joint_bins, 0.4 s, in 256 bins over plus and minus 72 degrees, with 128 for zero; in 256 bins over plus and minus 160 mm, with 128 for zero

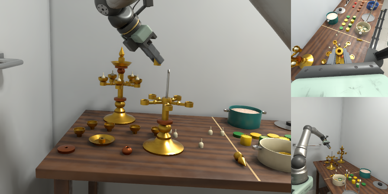R joints -25 36 -23 75 -31 88 -66, 591 -42 302, -17 -71 -68, -97 23 0, 22. Torso joints 480. Base. Camera -4 566 376, 71 -67 -23, -68 -73 5

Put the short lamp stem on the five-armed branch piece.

131 125 127 134 126 123 127 0 128 128 128 128
